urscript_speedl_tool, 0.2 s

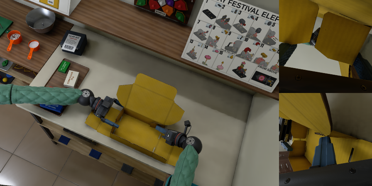R 190 1225 438, -65 51 57, 68 72 13, 0. L 3 1212 490, 90 13 -42, 41 12 91, 107. Camera 1281, 7 89 46, 100 -8 0

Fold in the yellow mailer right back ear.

speedl(in_tool([0.020, -0.006, 0.029, 0.00, 0.00, 0.00]), a=5) # right
rq_move(255) # right
speedl(in_tool([0.002, 0.003, 0.000, 0.00, 0.00, -0.02]), a=5) # left
rq_move(15) # left
